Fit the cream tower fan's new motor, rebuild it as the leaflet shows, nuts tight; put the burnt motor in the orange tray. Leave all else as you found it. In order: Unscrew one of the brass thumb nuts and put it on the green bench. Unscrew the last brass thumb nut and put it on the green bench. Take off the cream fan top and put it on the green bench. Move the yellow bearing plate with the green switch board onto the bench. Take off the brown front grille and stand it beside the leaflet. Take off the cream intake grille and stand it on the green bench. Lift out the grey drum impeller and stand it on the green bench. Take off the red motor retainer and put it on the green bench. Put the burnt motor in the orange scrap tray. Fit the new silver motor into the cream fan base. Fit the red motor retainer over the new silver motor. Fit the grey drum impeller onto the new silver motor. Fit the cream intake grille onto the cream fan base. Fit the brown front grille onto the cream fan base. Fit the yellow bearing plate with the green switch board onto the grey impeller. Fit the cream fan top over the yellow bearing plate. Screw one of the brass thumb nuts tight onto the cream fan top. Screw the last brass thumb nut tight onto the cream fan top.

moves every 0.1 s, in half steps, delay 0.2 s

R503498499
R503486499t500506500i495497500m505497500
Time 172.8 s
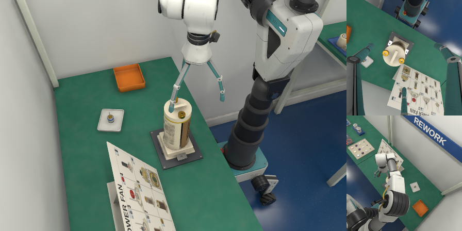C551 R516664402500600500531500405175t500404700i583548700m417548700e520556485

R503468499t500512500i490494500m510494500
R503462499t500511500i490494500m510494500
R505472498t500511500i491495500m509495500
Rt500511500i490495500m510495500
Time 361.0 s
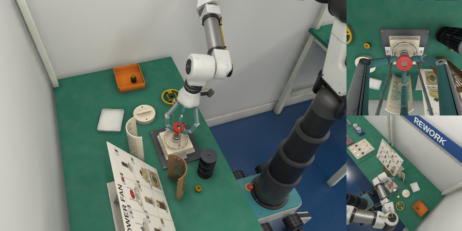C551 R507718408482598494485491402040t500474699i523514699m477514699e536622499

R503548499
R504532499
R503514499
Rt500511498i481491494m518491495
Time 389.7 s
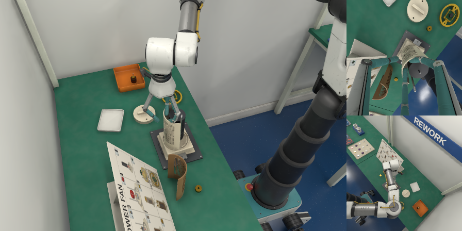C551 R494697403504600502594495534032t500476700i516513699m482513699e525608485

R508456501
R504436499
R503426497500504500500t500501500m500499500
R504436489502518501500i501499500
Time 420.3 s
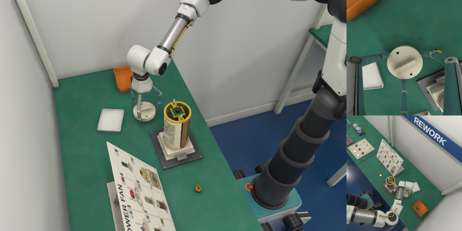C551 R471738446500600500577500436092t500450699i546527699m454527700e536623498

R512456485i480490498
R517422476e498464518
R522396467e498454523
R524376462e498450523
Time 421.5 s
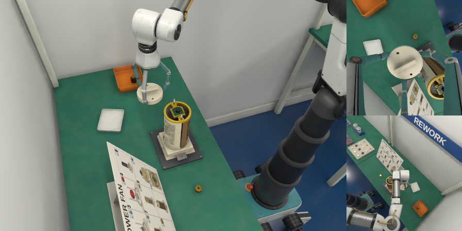C551 R480692431499600500577500436092t500450699i546528700m454527700e535606505

R562434432
R583462425e486488480
R597482421
R597496428500500500500
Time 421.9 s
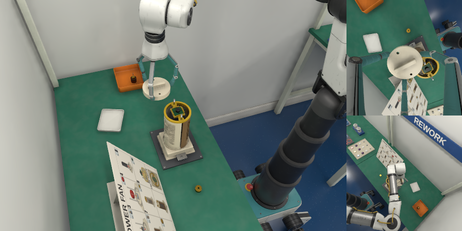C551 R490677420500600499577500437092t500450699i546528700m454527700e532601502

R587506439
R561518460
R536526475
R517522489
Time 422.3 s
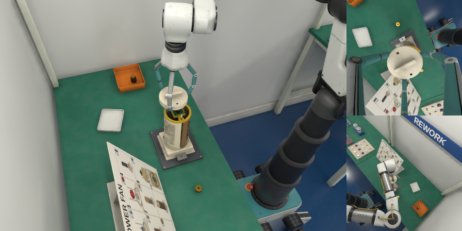C551 R503677410499600500577500437092t500450699i546528700m454527700e530601498

hold
hold
hold
hold
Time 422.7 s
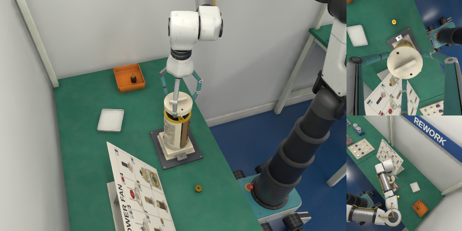C551 R506681408500600499577500437092t500450699i546528700m454527700e530603497

R503498499
R503500497
R503504497
R503508497
R503510499
R503510499
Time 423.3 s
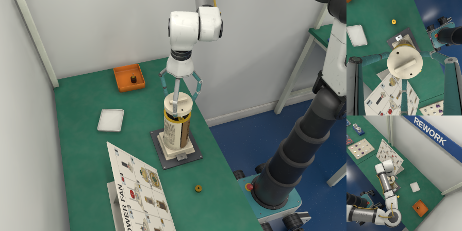C551 R506681408500600499577500437092t500450699i546528700m454527700e530604497

R503510499
R503512497
R503512497
R505512498
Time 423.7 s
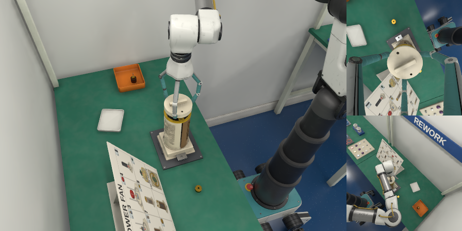C551 R506683408500600499577500437092t500450699i546528700m454527700e530605497

R504510499i480490498m520490498
R503510499
R503512499
R503512499
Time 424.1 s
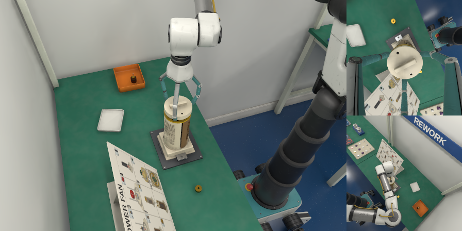C551 R506686408500600499577500437092t500450699i546528700m454527700e530606496

R503512499
R503510499
R504508499
hold
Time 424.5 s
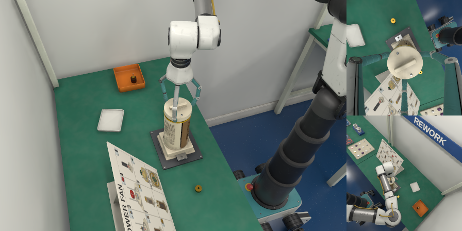C551 R506688408500600499577500437092t500450699i546528700m454528700e530607496

hold
R503500499
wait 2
Rt500507499i490495499m510495499
Rt500499500i500500501m500500501
Ri501500500m499500500
Rt500498500i501501500m499501500
Rt500498500i501501500m499501500
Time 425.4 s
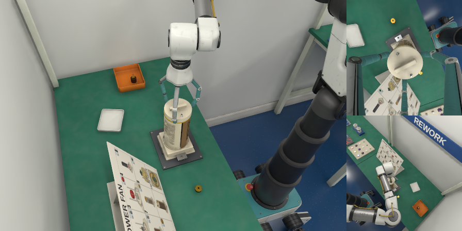C551 R506689408500600499577500437095t500449699i547529700m452528700e530608496

Rt500497500i502501500m498501500
Rt500491500i507503500m493503500
Rt500490501i507503500
Ri504502500
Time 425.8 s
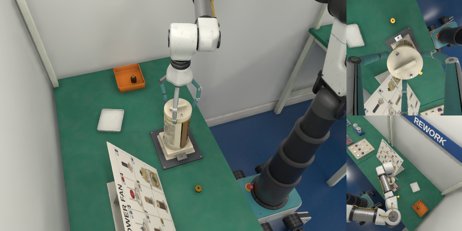C551 R506690408500600499577500437103t500444699i550530700m449530700e530608496

Rt500497500i501500500
R503486497
R503468497
R499452504500498500500
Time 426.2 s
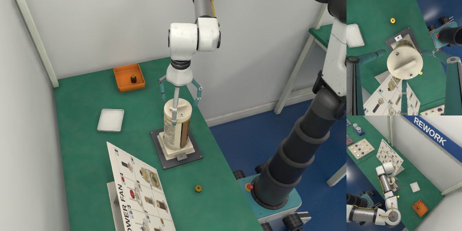C551 R506690408500600499577500437114t500436700i555532700m445532700e530608496

R492444516500496500500
R476446538500492500500e515464535
R456454565500486500500
R443468590502482501500
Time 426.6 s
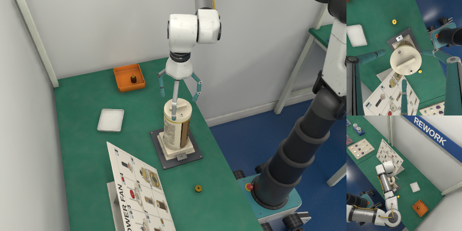C551 R504681410500600499579500438114t500436700i555532700m445532700e531604499

R435480607502478501500
R447504611500476500500
R463532606500476500500
R483566592502476501500
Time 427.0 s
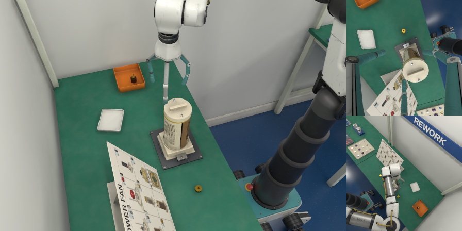C551 R495677424500600499584500446114t500436700i555532700m445532700e535600506

R500596574502476501500
R511618555502476501500e529526527
R516628539501478503500
R518634527501478503500
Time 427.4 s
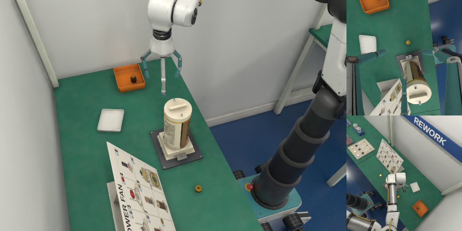C551 R492692441501600499592499461114t500436700i555532700m445532700e543604515

R521636518499478502500
R521636514499478502500
R521630512499478502500
R519614511501480503500
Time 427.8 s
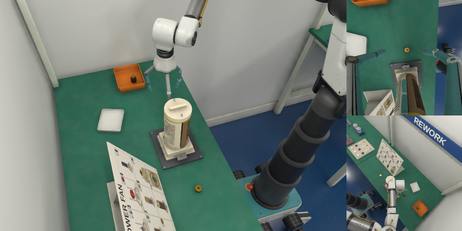C551 R494712445500600500596500471114t500436700i555532700m445532700e545609516

R514588507499484502500
R509558503499490502500
R506528502
hold
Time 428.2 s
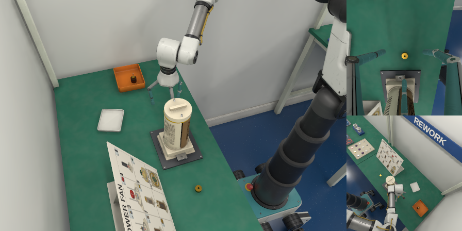C551 R497731446500600500598500482114t500436700i555532700m445532700e545616513

hold
hold
R503500499t500503500i498499500m502499500
R503504499t500508500i493496500m506496500
R503510499t500512500i490494500m510494500
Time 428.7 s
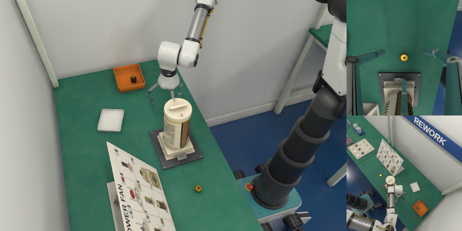C551 R497733447500600499599500483114t500436700i555532700m445532700e545618513

R503514499t500512500i490494500m510494500
R503520499503500499500t500512500i490494500m510494500
R503522499t500512500i490494500m510494500
R503524499t500512500i490494500m510494500
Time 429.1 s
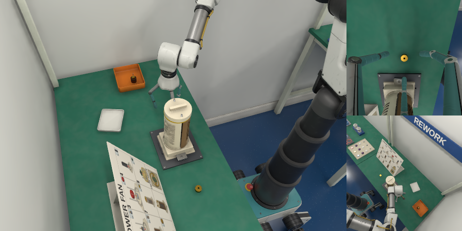C551 R497735447500600499599500483091t500449700i545526700m455526700e545619513

R502524501t500512500i489494500m511494500e496506492
R503522499t500512500i489494500m511494500
R503520499t500511500i489494500m511494500
R503518499t500504499i495497499m505497499
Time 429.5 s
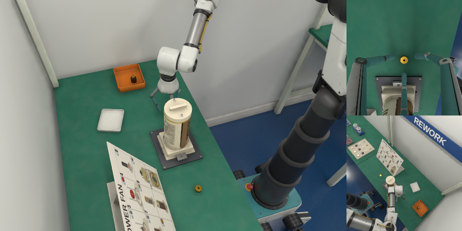C551 R497740447500600501599500483060t500465700i532518700m468519700e544621511

R504516499t500512497i485491496m515491496
R502512501t500502499i498498499m503498499
R503508499t500509498i489493497m511494497
Rt500495502i506503502m495503502
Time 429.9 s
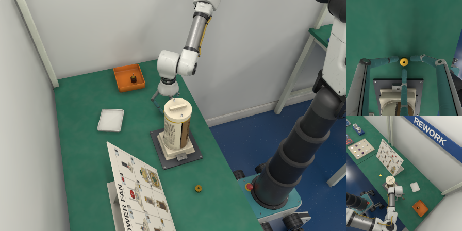C551 R497743447500600501599500483032t500477698i519511698m480511698e543622509

hold
Ri507504502m493504502
R503498499i502502501m498501501
hold
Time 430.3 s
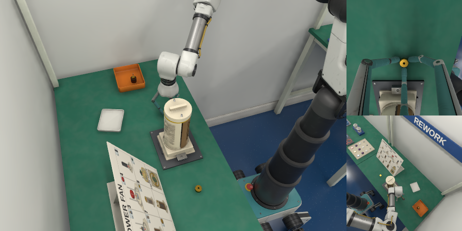C551 R497744447500600501599500483031t500477699i519511699m481511699e543623509

Ri499500500
Rt500505500i495497500m505497500
hold
Rt500505500i495497500m505497500
Rt500505500i495497500m505497500
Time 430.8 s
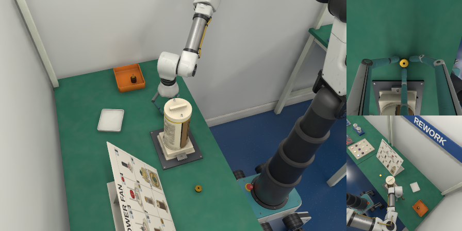C551 R497745447500600500599500483027t500480699i517510700m483510700e543623509

Rt500505500i495497500m505497500
Rt500501499i499499499m502499499
Rt500509497i488493495m513493495
Rt500519493i476486489m524486489
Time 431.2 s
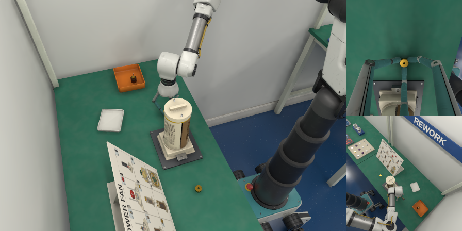C551 R497745447500600500599500483022t500482700i515509700m485508700e543623509

Rt500525490i469482485m531482484
hold
R503490499i469482485m530481485
R503480499
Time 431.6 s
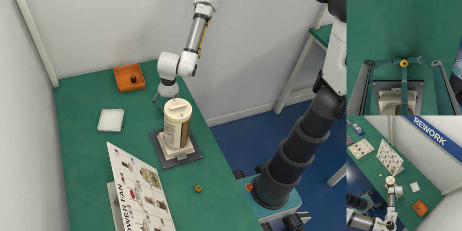C551 R497745447500600500599500483018t500485698i514508699m487508699e543623509

R503470499t500522492
R503466499
R503470499
hold
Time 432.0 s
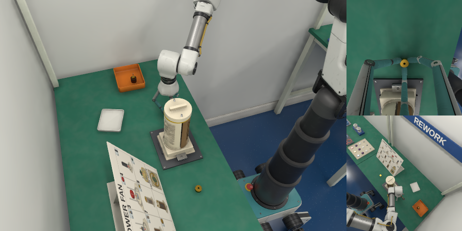C551 R497741447500600500599500483018t500485698i514508699m487508699e544621510

hold
hold
hold
R502478494500492500500
R501456490500480500500
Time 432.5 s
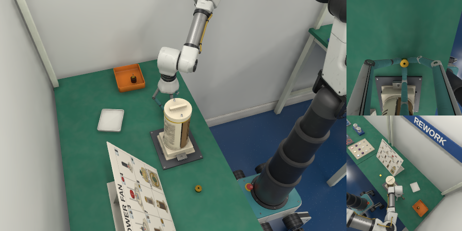C551 R497739447500600500599500483018t500485698i514508699m487508699e544620511

R500422481500464500500
R502396477500452500500
R502374471500442500500
R502366469500436500500e495444513
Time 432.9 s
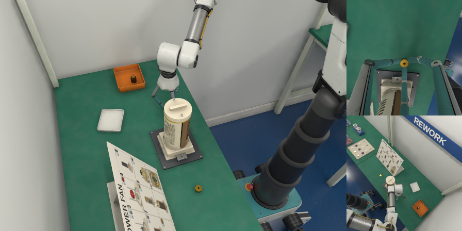C551 R497731445500600500600500496018t500485698i514508699m487508699e544618512

R501362466500434500500e494442511
R501362466500434500500e492442506
R504362465501434498500
R506364464501434498500
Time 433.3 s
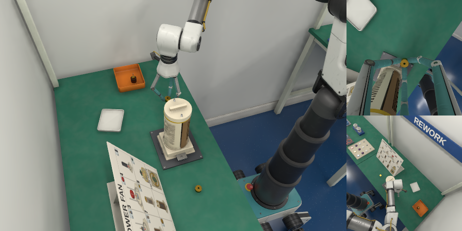C551 R497709440499600500595501532018t500485698i514508699m487508699e543609514

R514370460501436498500
R523384453500438500500
R529408440500440500500
R534436427500444500500i468482484
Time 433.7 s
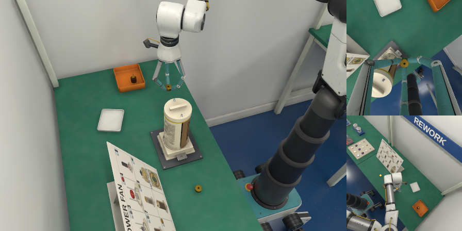C551 R498687434500600500576500565018t500485698i514508699m487508699e542601514

R528466419501450498500
R519492420501458498500
R510512440501472498500
R506526464500484500500e484506478
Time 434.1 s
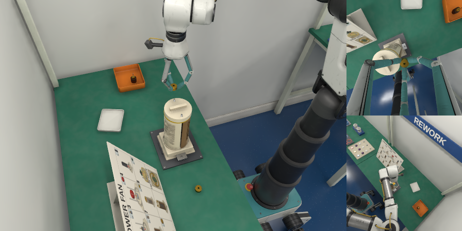C551 R502677422500600500551500586018t500485698i513509699m487508699e537597509

R503522484e496506492
Re501500503
hold
hold
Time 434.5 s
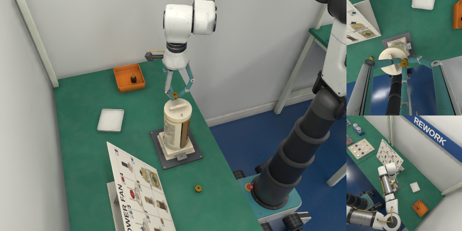C551 R503681416500600500543500590018t500485698i513509699m487508699e533598502

R503498499
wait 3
R504500499
R506502500
R507504498
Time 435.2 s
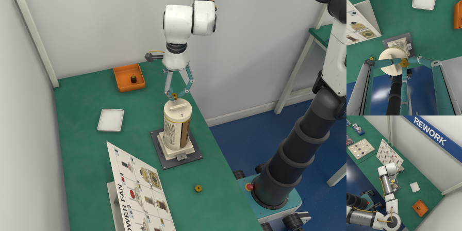C551 R503681416500600500543500590018t500485698i513509699m487508699e532598502

R507506498
R505508498
R503508499
R503508499
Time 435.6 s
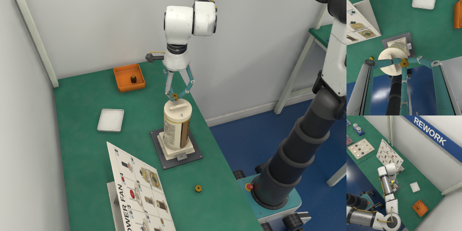C551 R503682416500600500543500590018t500485698i513509699m487508699e533599502

R503508499
hold
hold
hold
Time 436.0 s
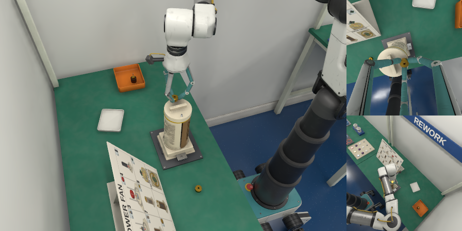C551 R503684416500600500543500590018t500485698i513508699m487508699e533599502

hold
R503498497500522500500t500519493i471483486m529483486
R505498498500548500500t500518494i473484487m527484487
R503498499500584500500t500517495i474485488m525484488
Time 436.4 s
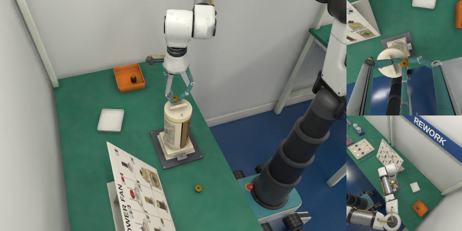C551 R503685416500600500543500590018t500485698i513508699m487508699e533600502

R503498499500610500500t500516495i474486489
R503498499500626500500i474487489m523484489
R503498499500632500500i474488489e504504506
R503498499500634500500i475488489m522485489
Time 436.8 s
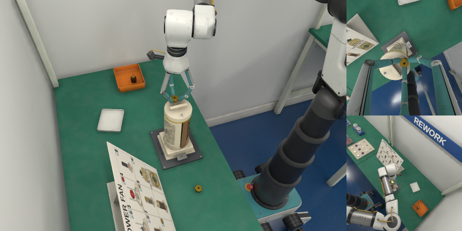C551 R503685416500600500574500567018t500484699i514507699m488508699e533601502

R503498499500636500500
R503498499501636498500
R503498499501636498500
R503498499501636498500e503506503
